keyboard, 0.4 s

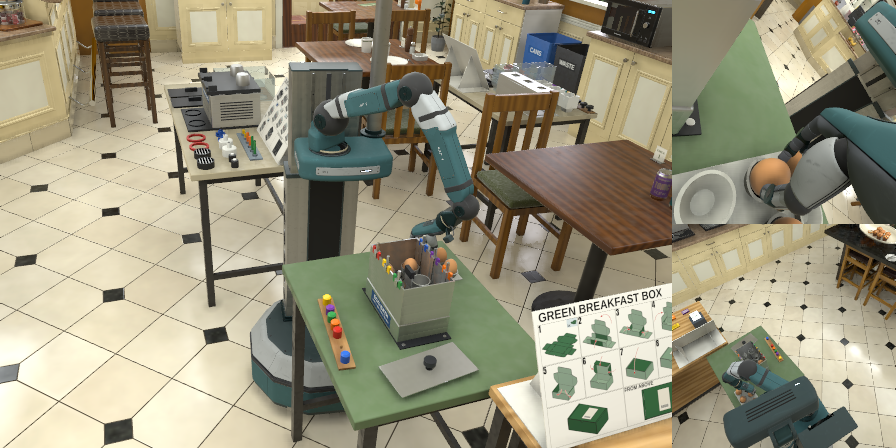R 313 983 1511, 6 99 9, -84 0 55, 18, tips 15 24 124, 15 70 125, 7 43 67. Base. Camera 1033, 2 51 86, 100 -5 0

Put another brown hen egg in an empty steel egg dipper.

> a1 r36 x15 thumb 0 2 0 index 1 -1 0 middle 0 0 -2
